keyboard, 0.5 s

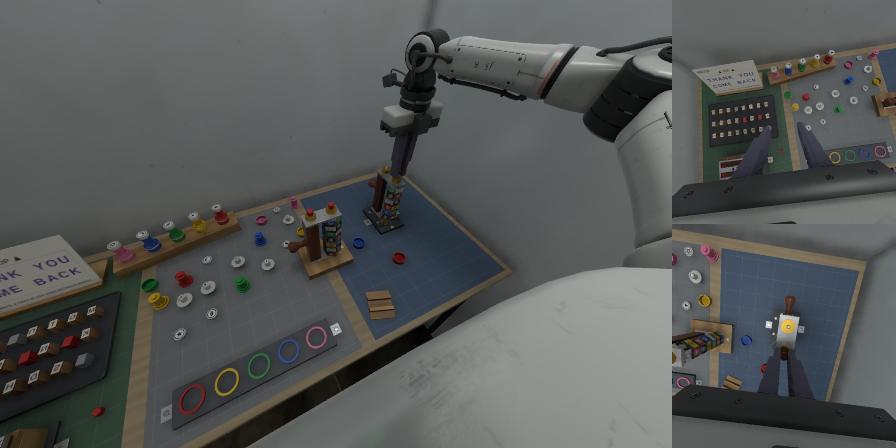R 167 352 508, 0 100 0, 91 0 43, 13. L -442 222 111, -16 93 34, 91 0 42, 49. Base. Head -25 48. Camera 1357, 0 74 67, 100 0 0

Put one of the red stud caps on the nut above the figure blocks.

R> r4 x13
